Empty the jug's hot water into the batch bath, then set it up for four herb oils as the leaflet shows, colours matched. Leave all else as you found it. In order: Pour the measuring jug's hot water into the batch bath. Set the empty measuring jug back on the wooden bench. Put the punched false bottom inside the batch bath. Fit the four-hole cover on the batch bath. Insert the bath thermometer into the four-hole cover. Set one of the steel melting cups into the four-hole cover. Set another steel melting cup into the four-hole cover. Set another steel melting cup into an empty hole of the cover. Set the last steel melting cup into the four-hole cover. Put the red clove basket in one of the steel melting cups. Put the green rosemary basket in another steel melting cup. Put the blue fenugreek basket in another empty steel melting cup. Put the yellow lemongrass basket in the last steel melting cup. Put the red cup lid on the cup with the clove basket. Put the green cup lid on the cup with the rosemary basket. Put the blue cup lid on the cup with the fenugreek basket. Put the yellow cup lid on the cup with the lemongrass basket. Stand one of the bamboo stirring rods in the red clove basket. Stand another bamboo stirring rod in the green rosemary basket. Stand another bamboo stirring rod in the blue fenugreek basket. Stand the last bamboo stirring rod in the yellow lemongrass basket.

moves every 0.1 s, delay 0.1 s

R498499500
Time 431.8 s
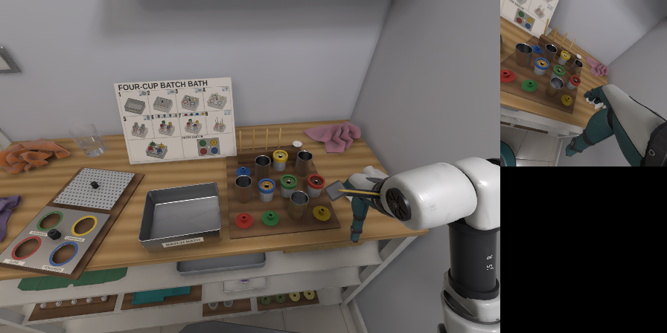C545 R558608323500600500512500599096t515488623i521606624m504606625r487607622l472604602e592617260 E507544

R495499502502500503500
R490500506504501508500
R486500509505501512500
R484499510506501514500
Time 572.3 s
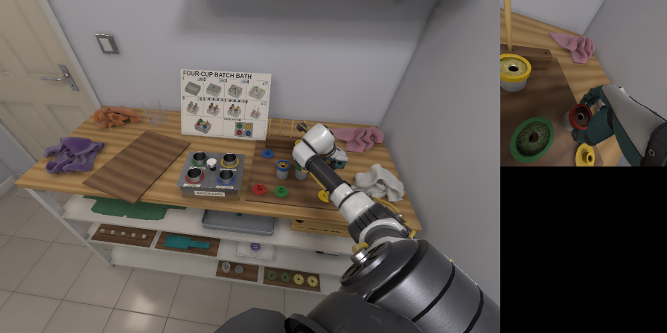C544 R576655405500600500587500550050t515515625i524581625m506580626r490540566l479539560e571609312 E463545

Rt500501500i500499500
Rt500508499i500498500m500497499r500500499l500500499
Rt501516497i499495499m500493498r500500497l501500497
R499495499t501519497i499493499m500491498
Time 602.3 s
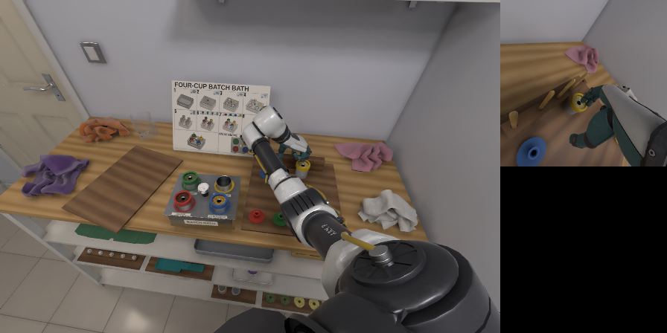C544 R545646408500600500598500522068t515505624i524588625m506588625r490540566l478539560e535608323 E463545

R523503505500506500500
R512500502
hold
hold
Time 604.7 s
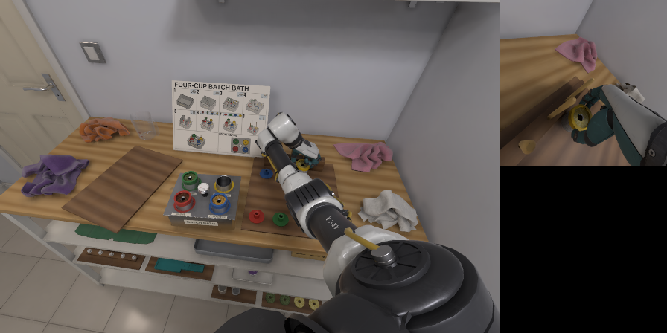C544 R555655411500600500599500513049t515513625i524577626m506577626r490540566l479539560e537605326 E463545

Ri499492499m500492498r500500497l501501497
R499495498t501518497i499489498m500489497r500500497l501501497
R496483497500499500500r500500497
R489470494500496500500r500500497l500500498
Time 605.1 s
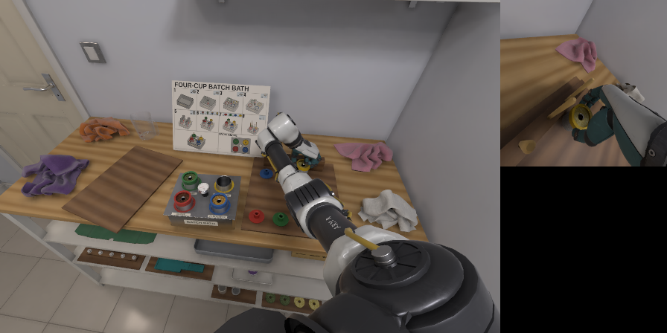C544 R555655411500600500599500513047t515516624i524577626m506578625r490540563l479540556e537605326 E463545

R473467488500489500500r500500497l500500498
R458474482500483500500
R448480479500480500500r500501497l500501498
R447481478500479500500
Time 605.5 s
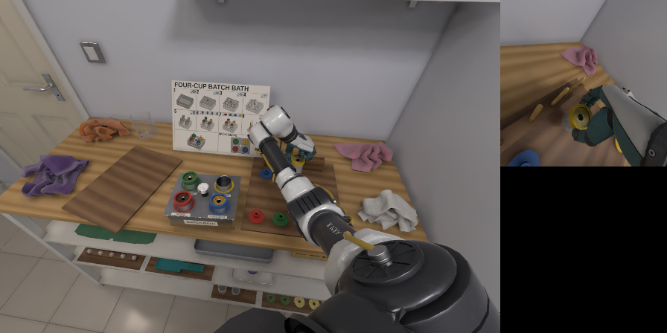C544 R546645407500600500597500526047t515515624i524577625m507577625r491540559l479540553e538609322 E463545

R447482479500478500500
R449483479500478500500i499491499m499490498r499501499l500501499
R449483479500479500500
R449483479500479500500
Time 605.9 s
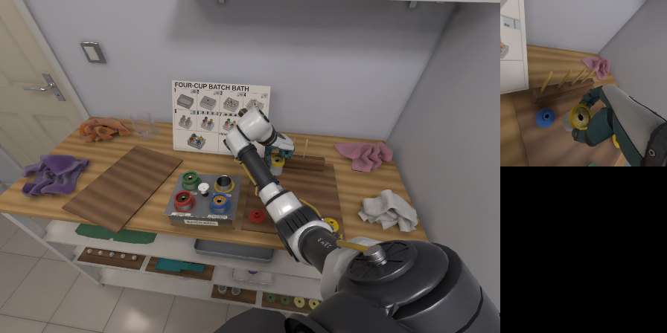C544 R525639400500600501585500552047t515515624i524577625m506577625r490541557l478541552e531616315 E463545

R448482479500479500500t502518497r500501499l500500499
R447482479500478500500
R448482479500479500500
R448482479500479500500
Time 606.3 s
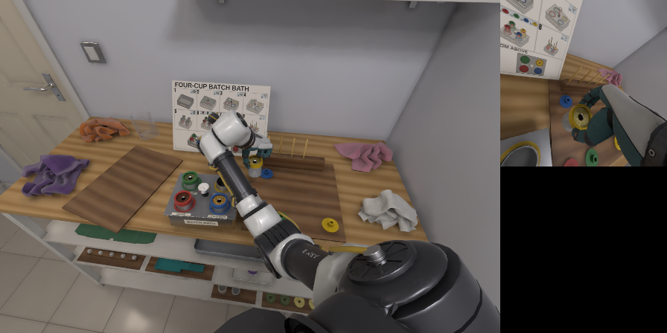C544 R506632392500600500567500574047t515515624i524577626m506577625r490542556l478542551e519620308 E463545

R452484480500481500500
R458487483500483500500
R470496488500488501500
R481504492500492501500
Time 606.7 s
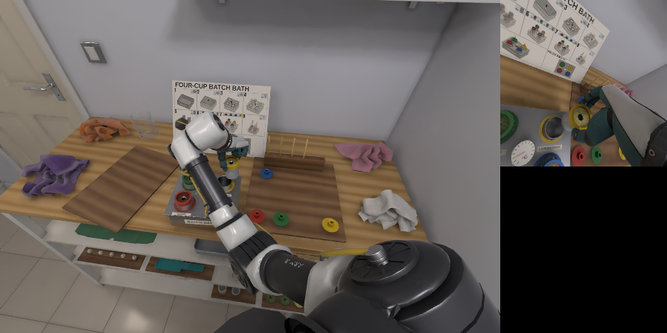C544 R487627385501600500545499589047t516515624i524577626m506577625r490542556l478542551e506619301 E463545

R492506495
R497502497
hold
Rt500518497i499490498m500491498r500501500
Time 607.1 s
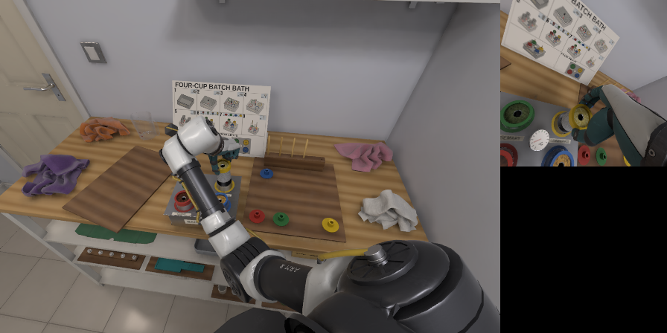C544 R482629383500600500539500592047t516515624i524577626m506577625r490542556l478542551e504620298 E463545

hold
hold
hold
R500504499
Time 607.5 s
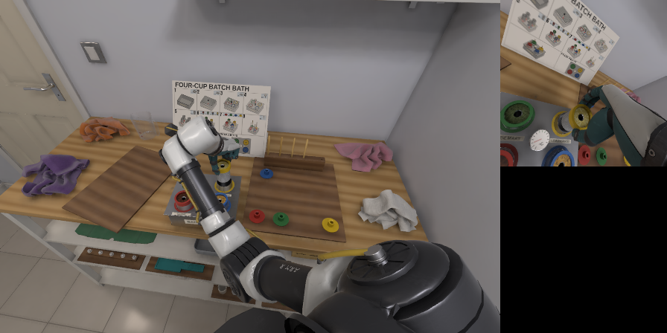C544 R482629383500600500539500592046t515515624i524577625m506577625r490543556l478542551e504620298 E463545

R500509500
R500511499
R500510499
R500513499
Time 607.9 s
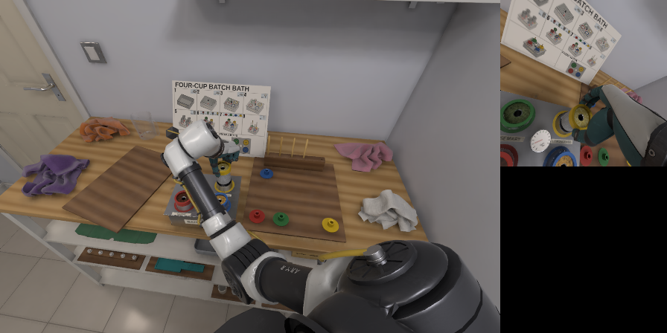C544 R482632384500600500539500592046t515515624i524577625m506577625r490543556l478542551e504620297 E463545

R500517499
R500522498
R500525498
R499521498
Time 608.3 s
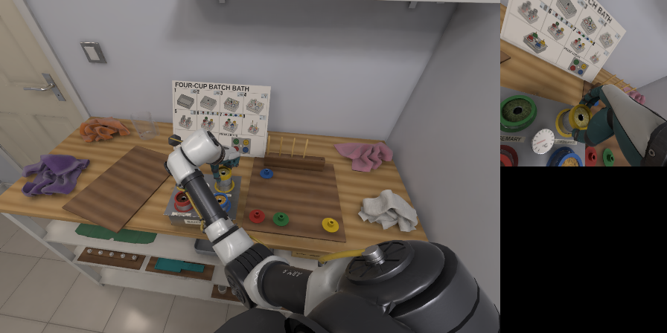C544 R482639384500600500539500592046t515515624i524577625m506577625r490543556l478542551e506622295 E463545

R499514499
R500506499
hold
hold
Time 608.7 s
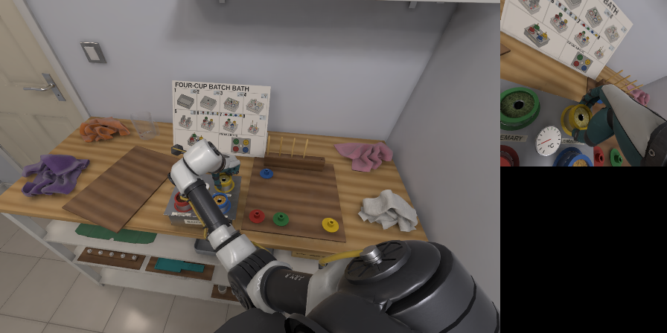C544 R482646384500600500539500592046t515515624i524576625m506577625r490543556l478542551e508624294 E463545

hold
Rt501509499i499495500m500495499
Rt499500500i500499500m500499500
Rt500498500i500502500m500502500
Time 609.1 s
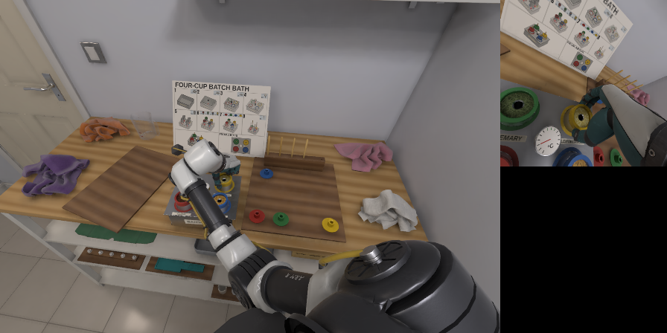C544 R482646384500600500539500592047t515515624i524577625m506577625r490543556l478542551e508624294 E463545

Rt500496500i500504500m500504500
Rt500491500i500511500m500511500r500499502l500499501
Rt501492500m500509500r500500504l501497503
Rt501495500i500506500m500506500r500499504l501498505
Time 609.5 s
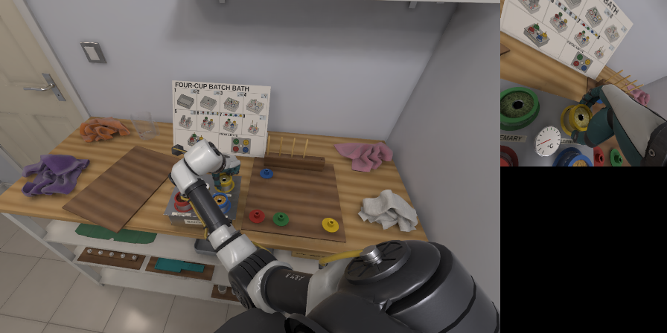C544 R482646384500600500539500592061t514508625i524584626m506584626r490543557l478541551e508624293 E463545

Rt501499500r500497504
R500490498t500501500r500497504
R500475498500499500500r500499504l500501503
R506467494500495500500t500503500m500499500r500500504l500500504
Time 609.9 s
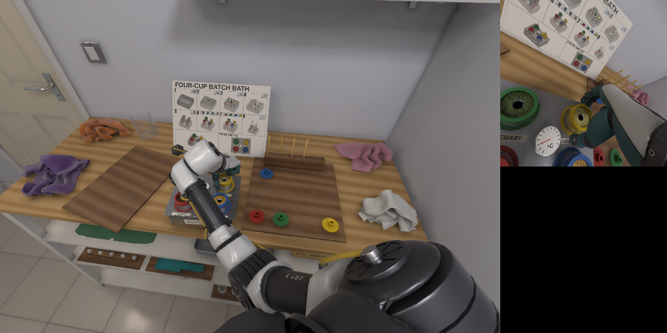C544 R482645383500600500539500592067t515506624i524588626m506588625r490540562l479539556e508624294 E463545

R516473486500489500500t500508500i499497500m500496500r500501502l500500502
R526490478500484500500t500505500i500496500m500495500r500500502l500499502
R531505475500480500500t500504500i500496500m500495500
R532516474500479500500t500504500i500496500m500495500
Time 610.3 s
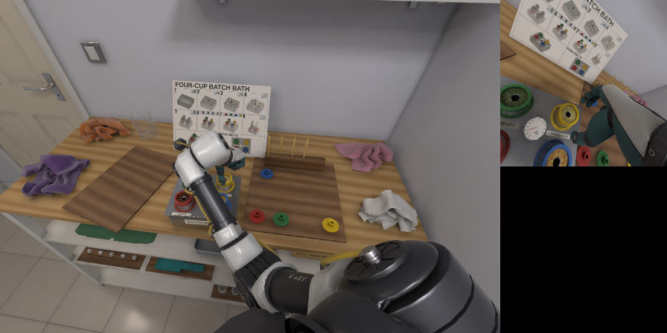C544 R487636379500600500527500596059t515511624i524585626m506584625r490540565l478539559e513626292 E463545

R531519475500479500500i500495500m500495500
R530519475500480500500t500504500i500495500m500495500
R530519475500480499500t500504500i500495500m500495500
R528522475500481500500t500504500i500495500m500495500
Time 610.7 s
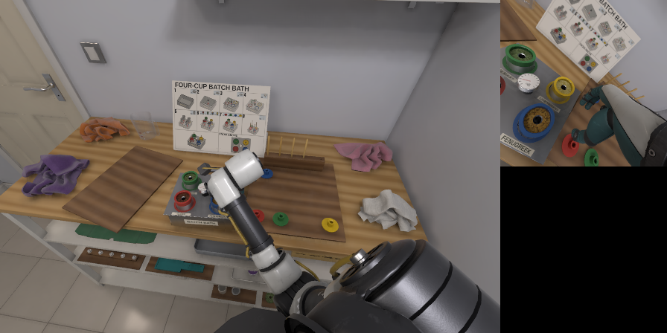C544 R499643370500600500499500600049t515515624i524580626m506578626r490540566l478539560e534633284 E463545

R524525478500483500500t500504500i500495500m500495500
R517526485500488500500t500504500i500495500
R508524492500494500500t499500500i500499500m500499500
R502518497t500505499i500497499m500497499r500500499l501500499
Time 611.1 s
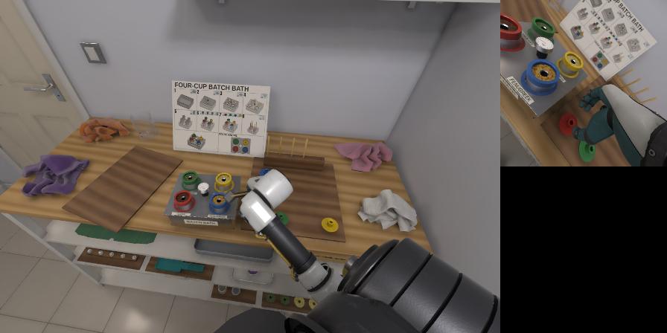C544 R509653362500600501476499597039t515519625i524574626m506573625r490540566l478539560e558632277 E463545

R499509499t500502500i500499500m500499500r499500500l501500500
R499502500500500500500t500505499i500496499m500497499r500500499
Rt500509499i499494500m500495499r500500497l500501498
Rt500499500i500500501m500501500r500500501l500501500
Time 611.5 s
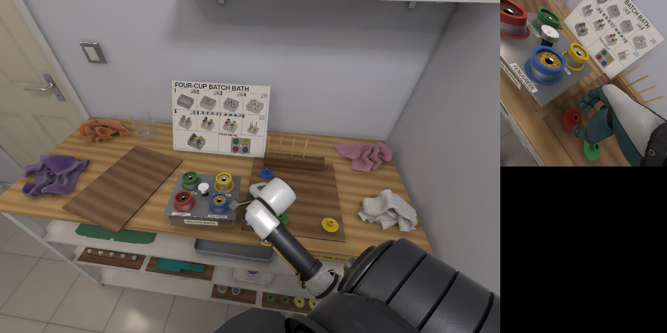C544 R510658361500600500475500597032t515523624i524571625m506570625r490540566l479539559e561631274 E463545

Ri500502501r500500501l500500501
hold
hold
hold
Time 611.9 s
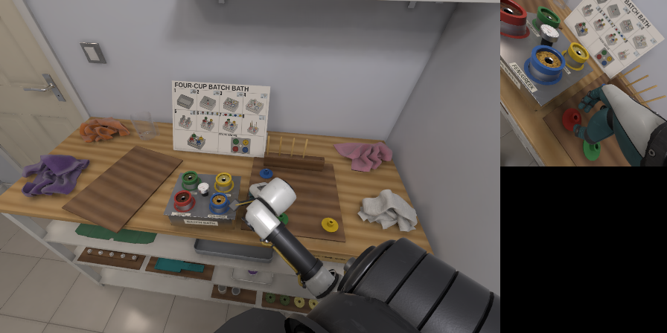C544 R510658361500600500475500597034t515522624i524571626m506571625r490540566l479539560e561631274 E463545

hold
hold
R498499500
R497499501
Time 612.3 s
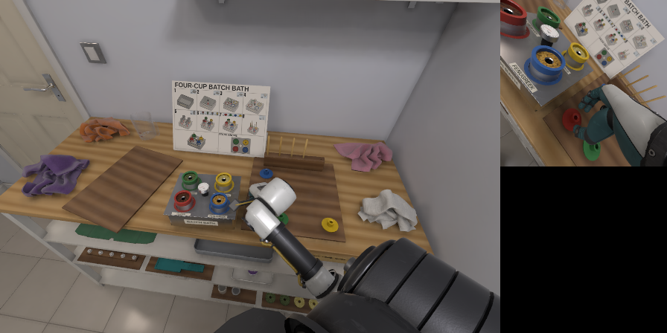C544 R510658361500600500475500597034t515522624i524571626m506572625r490540566l479539560e561631274 E463545

hold
hold
hold
R499506500t500502500i500497499
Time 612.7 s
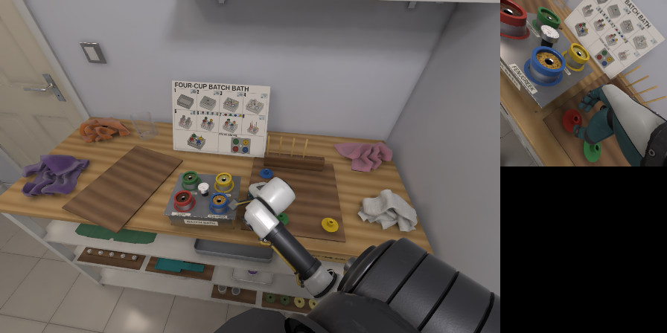C544 R509658362500600500475500597034t515522624i524571626m506572625r490540566l479539560e560632275 E463545

R499514500t500506499i500495499m500497499r500500499l500500498
R499518499t500502500i500498500m500499500r499500500l500500499
R499516499t500506499i500497499m500497499r500500499
R499510500t500500501i500500501m500498501r500500501l500500501
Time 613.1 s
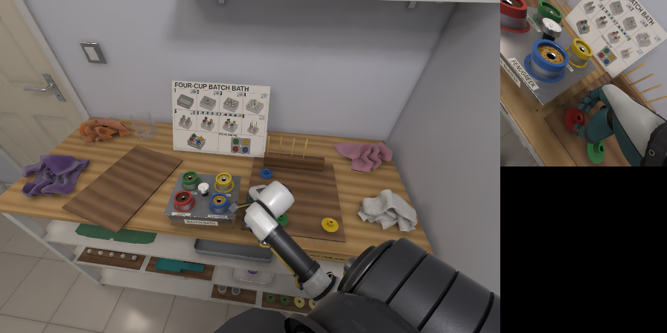C544 R509663362500600500475500597028t515526624i524568625m506570625r490540566l478539559e559632273 E463545

Rt500503500i500498500m500499500r501500500l501500500
Rt500498501i500501501m500499501r500500501l501500501
Rt500504499i500497499m500498499r500500499l501500500
Rt500503500i500495500m500496500r499500500
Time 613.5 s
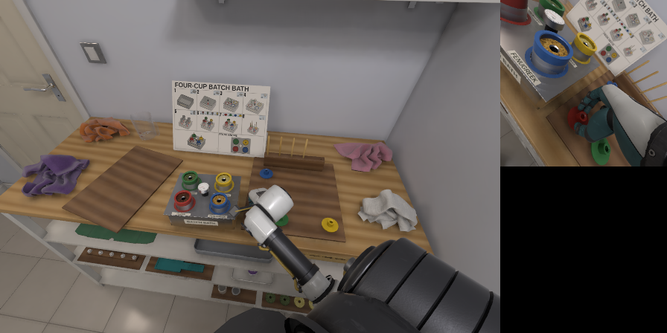C544 R509666362500600500475500597025t515527624i524567626m506569625r490540566l479539559e558632272 E463545

Rt500504500m500495500
Ri500496501
Rt500503500i500495500m500496500
Rt500503500i500494499m500496500
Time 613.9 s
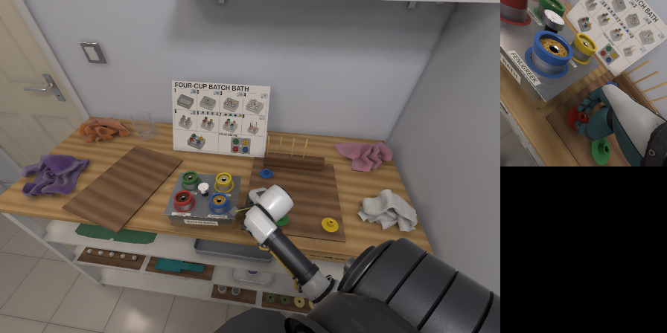C544 R509665362500600500475500597017t515531624i524562626m506564625r490540566l479539559e558632272 E463545

Rt500504500i500493499m500496500
Rt500499500i500499499m500496500
Rt500503499i499498499m500499499
Rt501509497i499497498m500498498r500500498l500501499
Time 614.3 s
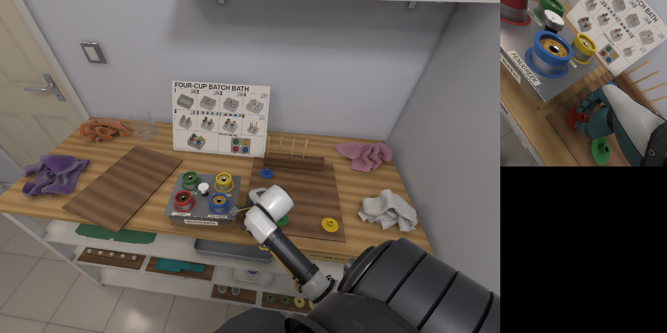C544 R509665362500600500475500597013t515531625i524558626m506560625r490540566l479539559e558632272 E463545

Rt501514496i499494498m500497498r501500497l500500497
Rt501511497i499495499l501500497
R499496499t501509498r500500497l501500497
R499483499r500500497l501501498
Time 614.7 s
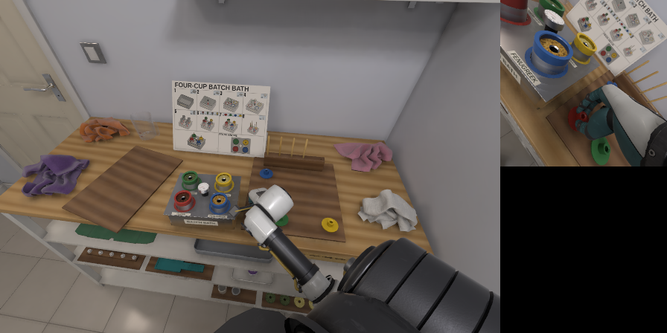C544 R509665362500600500475500597011t515533624i524558625m506560625r490540563l479539557e558632272 E463545

R499468499l500500498
R498452500r500500497l500500498
R497444500500499500500
R492441501500496499500t501509497i499494498r500501497l500501498
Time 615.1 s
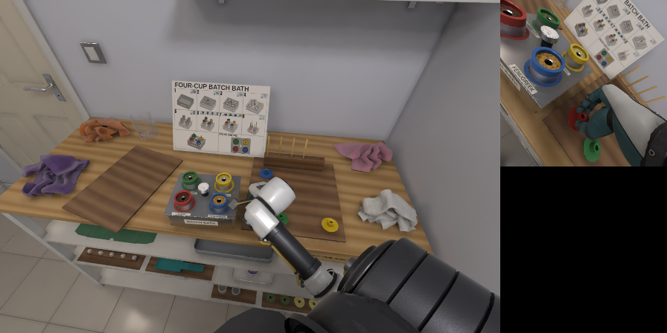C544 R509655362500600500475499597012t515533624i524558626m506560625r490540560l479539554e560631276 E463545

R484444500499493499500t501511497m500495498l500501498
R470457500499488500500t502512496i499493497m500494498
R459473500499483500500r499501498l500501499
R453489501500480500500t501508497i499495498m500496498l500501499
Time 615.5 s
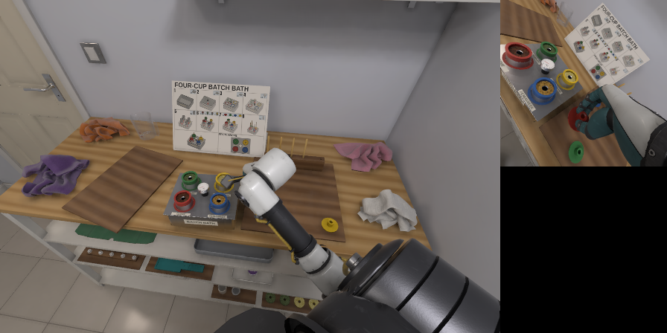C544 R504634362500600500467500594011t515533624i524558625m506560625r490541558l479540552e553630287 E463545

R452497501500479500500t501508498
R453502501500479500500r500502499
R454503501500479500500m500497499
R455503501500479500500
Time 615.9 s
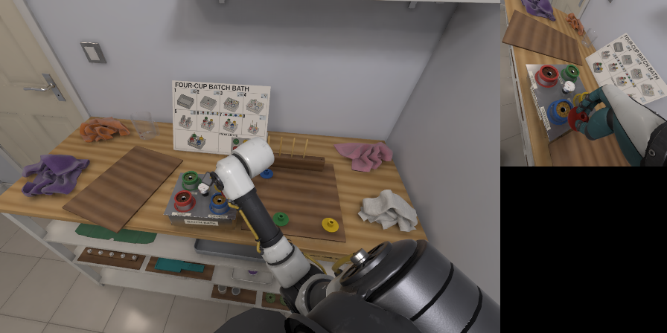C544 R486632363500600500442500581011t515532624i524558625m506560624r490542556l478541551e532631289 E463545

R455502500500479501500t501510497
R455502500500480501500
R455502500501480501500t502510497m500496498
R459502500501482500500t502511497i498494498m500495498
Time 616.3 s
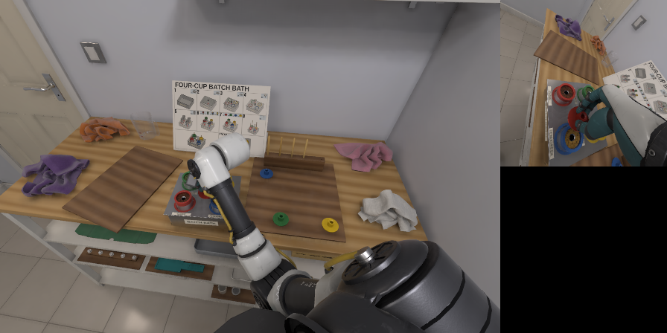C544 R469634363500600499421501562011t515533624i524558625m506560625r490543556l478541551e517628291 E463545

R464501500500484500500
R471501500500487500500t502512496i498493498
R479500499500491501500
R489499498500495501500t502513496m500494498
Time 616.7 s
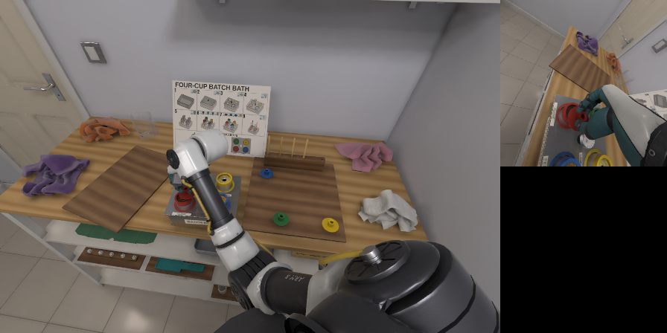C544 R454635364501600500410501543011t515533624i524558625m506560625r490543556l478541551e507624293 E463545

R496498498t501512496
hold
Rt501508498i499494498m500496498
hold
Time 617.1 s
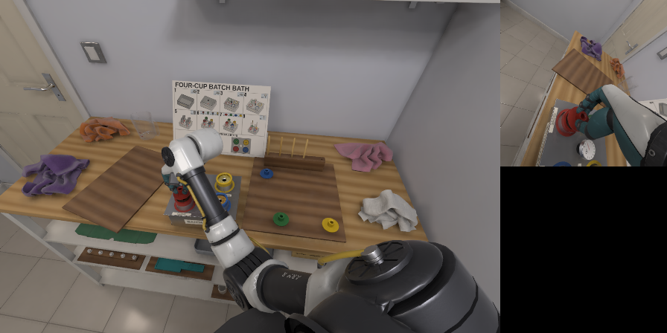C544 R451636364500600500408500538011t516533624i524558626m506560625r490543556l478541551e505623294 E463545

hold
Ri499495498
hold
hold
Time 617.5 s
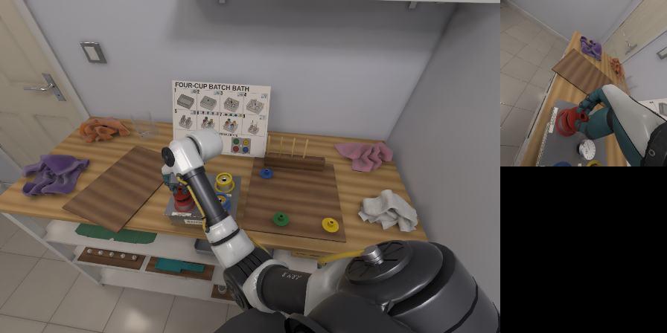C544 R451636364500600500408500539011t516532624i524558625m506560625r490543556l478541551e505623294 E463545

hold
hold
R501498498
hold
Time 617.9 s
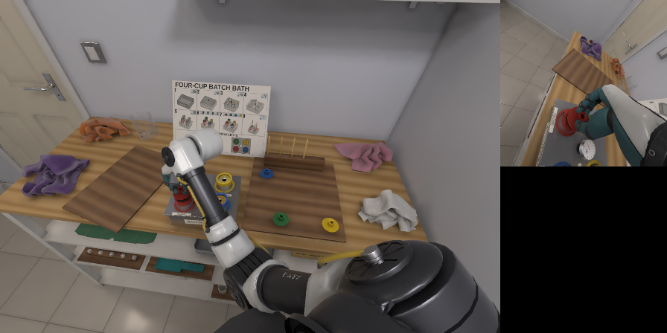C544 R451636364500600500408500539011t516532624i524558625m506560625r490543556l478541551e505623294 E463545

hold
hold
R499502498499500501500
R499506498498500502500
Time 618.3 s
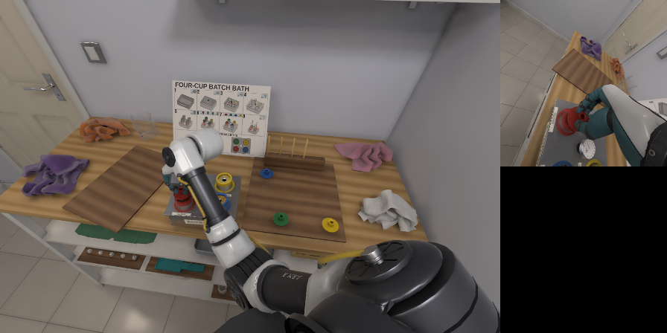C544 R452636364500600500408500539011t516532624i524558625m506560625r490543556l478541551e506623294 E463545

R500508499
R500507499
R500506499
R499506498
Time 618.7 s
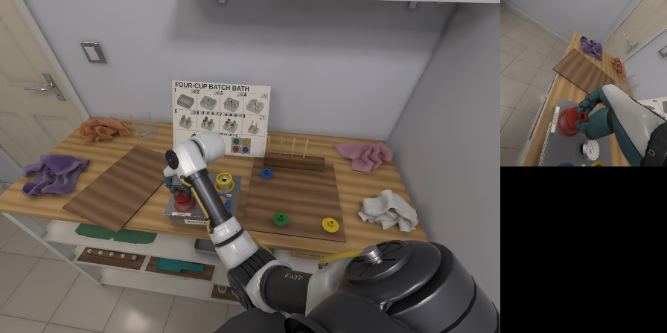C544 R451639363498600498408499539011t516532624i524558625m506560625r490543556l478541551e508624293 E463545

hold
hold
hold
R500499499t501507498i499497499m500498499
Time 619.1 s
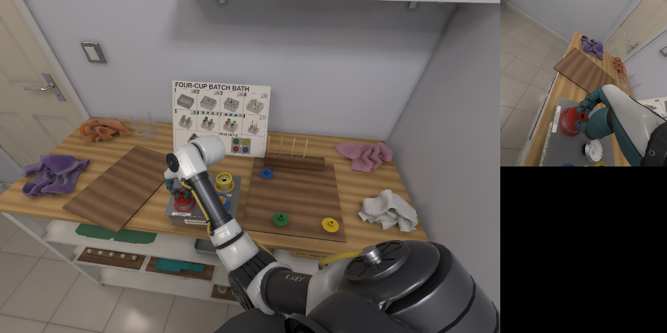C544 R451641363498600498408499539011t516532624i524558625m506560625r490543556l478541551e508624293 E463545

Rt500502500i500499500m500499500
Rt500499500i500501500m500501500
Rt500497500i500503500m500503500
Rt500495500i500505500m500505500
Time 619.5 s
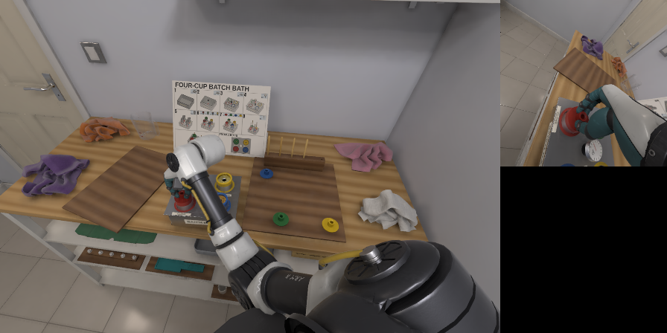C544 R451641364498600498408499539013t515532624i524559625m506561625r490543556l478541551e508624293 E463545

Rt500490500i501512500m500510500r500498504l500500503
Rt500490500i500510500m500508500r500499504l500499503
Rt500490500m500505500r500498507l501498506
Ri499502500l500499503
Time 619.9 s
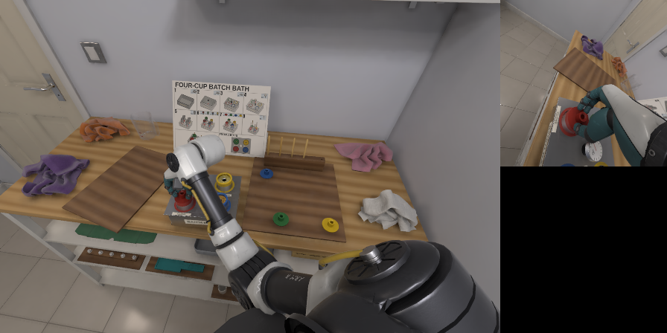C544 R451641364498600498408499539030t515524624i525569625m506569625r490541559l478541553e508624293 E463545

Rt500501500r500500504l500500503
R500496498t500504500r500500502l500500502
R501483498500501500500r500500502
R504471498500502500500
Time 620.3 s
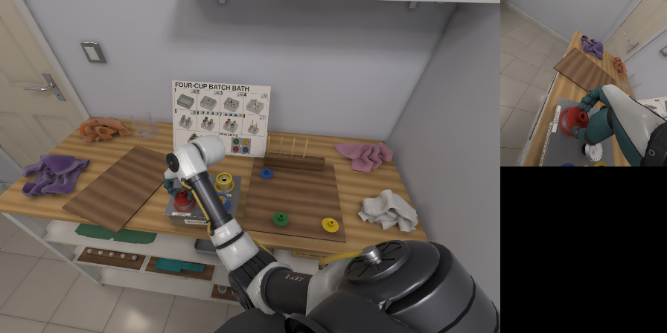C544 R451641363498600498408499539035t515521624i524571625m506571625r490541564l478540557e508624293 E463545

R516473498500508500500r500500502l501500501
R530487497500515500500
R539499496500519499500
R540503496500520499500l500499501
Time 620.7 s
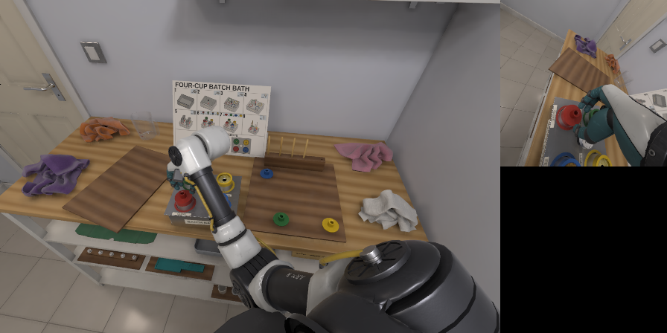C544 R458633363498600498412499548033t515523624i524571625m506571625r490541566l479540559e510625293 E463545

R539505496500521499500
R537505496500520499500
R537505496500520499500
R537505497500520499500
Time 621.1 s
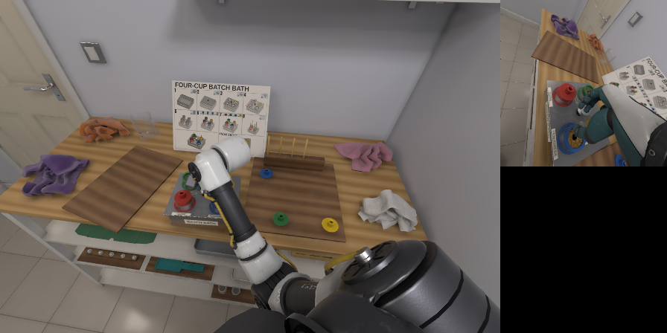C544 R473635362498600498429500570033t515523624i524571625m506571625r490541566l479539560e521630288 E463545

R536505497500520499500
R536505497500520499500
R536505496500520499500
R536504497501520499500
